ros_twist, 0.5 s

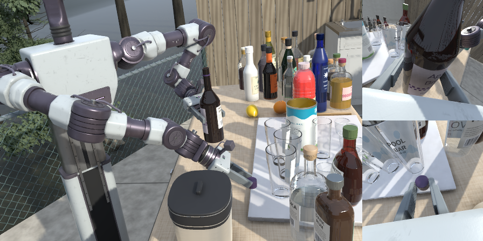R 575 300 76, 55 56 -62, 72 -70 0, 29. L 293 401 182, 95 -15 -26, -16 -99 -1, 74. Camera 1226 -317 678, -78 49 -39, 57 81 -13

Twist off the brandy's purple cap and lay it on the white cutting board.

right_twist: {linear: {x: 0.022, y: 0.021, z: -0.076}, angular: {x: -0.01, y: 0.01, z: -0.02}}
right_gripper: {position: 0.000}
left_twist: {linear: {x: -0.002, y: 0.006, z: 0.002}, angular: {x: -0.01, y: 0.00, z: 0.02}}
left_gripper: {position: 0.065}
